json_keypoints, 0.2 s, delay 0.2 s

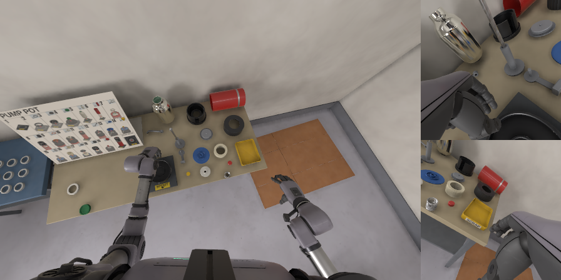R 230 -340 173, 0 0 -100, 99 15 0, 96, tips 15 -12 123, 26 105 124, 5 106 125, -16 106 122, -40 102 103. L 399 323 84, -15 -3 -99, -99 0 15, 16, tips 15 -31 124, 22 -62 125, 5 -63 125, -11 -40 66, -27 -38 59. Base. Camera 215 1 924, 35 1 -94, 2 -100 0
{"right": {"points": [229.7, -339.8, 292.6, 172.5, -348.5, 172.5, 287.2, -330.8, 172.6], "thumb": [15.0, -12.1, 123.1], "index": [25.9, 105.4, 124.4], "middle": [5.0, 106.3, 125.3], "ring": [-16.1, 106.2, 121.7], "little": [-39.7, 102.0, 103.2]}, "left": {"points": [416.9, 327.1, 202.2, 381.4, 323.4, 86.2, 417.3, 323.3, 80.9], "thumb": [14.9, -31.2, 124.4], "index": [21.8, -62.4, 125.5], "middle": [5.0, -62.5, 125.2], "ring": [-11.3, -40.4, 65.6], "little": [-27.1, -37.7, 59.5]}, "base": [0.0, 0.0, 0.000]}

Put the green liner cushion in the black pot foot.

{"right": {"points": [229.7, -339.7, 292.6, 172.5, -348.4, 172.5, 287.2, -330.7, 172.7]}, "left": {"points": [389.4, 364.8, 202.7, 348.2, 356.5, 87.3, 399.0, 363.2, 80.3], "thumb": [14.9, -22.0, 124.4], "index": [22.8, -71.7, 125.5], "middle": [5.0, -71.8, 125.1], "ring": [-11.6, -40.8, 64.9]}, "base": [0.1, 0.1, 0.000]}
